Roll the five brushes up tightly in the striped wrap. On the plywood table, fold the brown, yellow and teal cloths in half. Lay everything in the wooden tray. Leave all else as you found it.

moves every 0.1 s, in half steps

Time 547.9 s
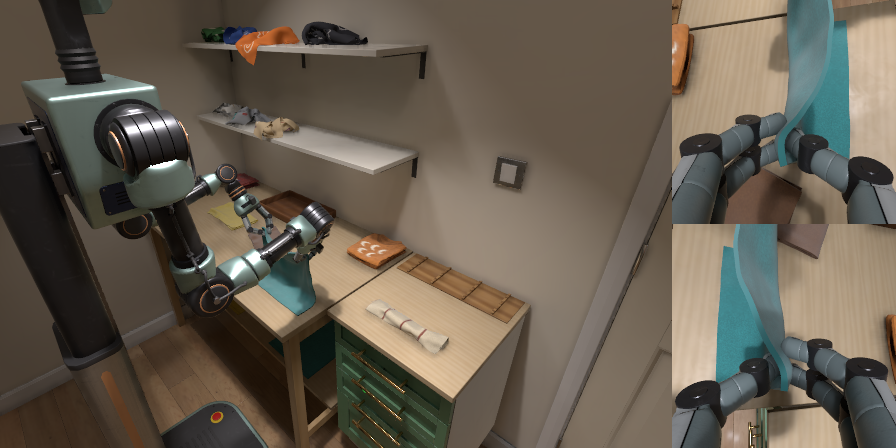C528 R473655491478582553568474568000t500493644i512506645m488505645e429619406 L436655529554581478432527432000t500507643i512494645m488494645e347620487

R515524516494500502500 L515524516497498505500
R516526515494500502500 L516524515497500505500
R515526514494502502500 L515526514498500507500
R515526514494502502500 L515526514498500507500
R515524514494500502500 L515526514497500505500
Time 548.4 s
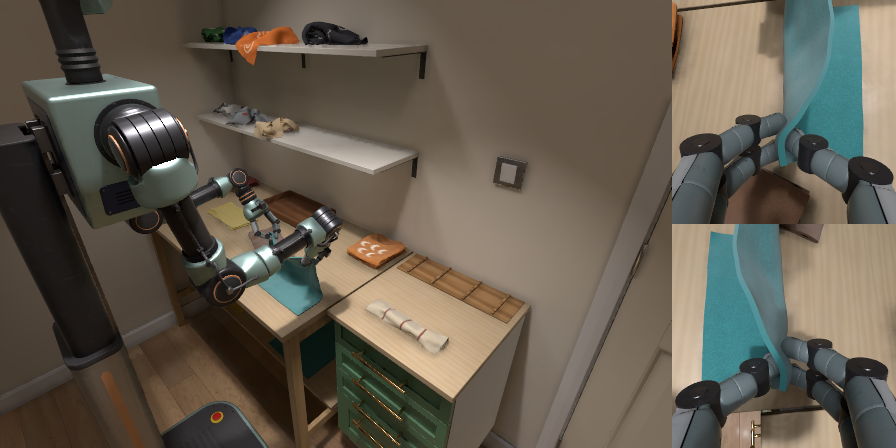C528 R478664496475584549569480569000t500493644i512506645m488505645e435618412 L440664534548584475431520431000t500507643i512494645m488494645e354619493

R513524515493500504500 L513524515495498507500
R512522513493500504500 L512522513498498507500
R509518510494500502500 L509518510500500506500
R505512506 L505512506498500504500
R503506503497502500500 L503506503
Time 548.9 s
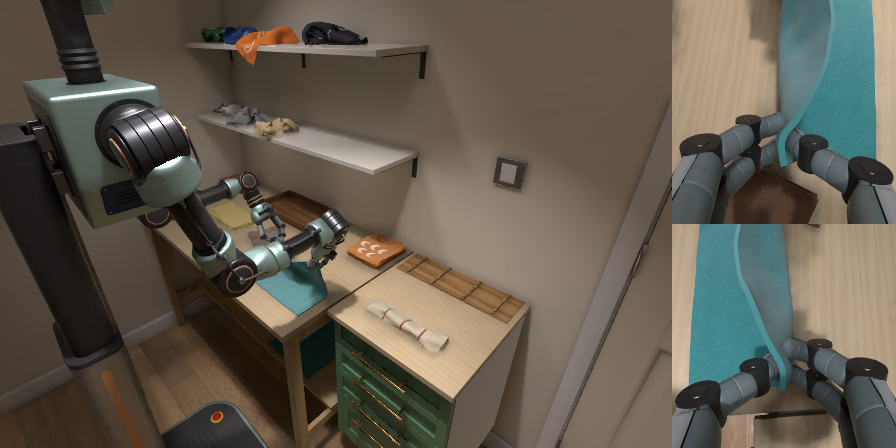C528 R481669499473585544570485570000t500493644i512506645m488505645e440616418 L443669537544586474430515430000t500507643i512494645m488494645e359617498

R501502501 L500502500
R500498500500500500500
hold
hold
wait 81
R499502496 L499502499
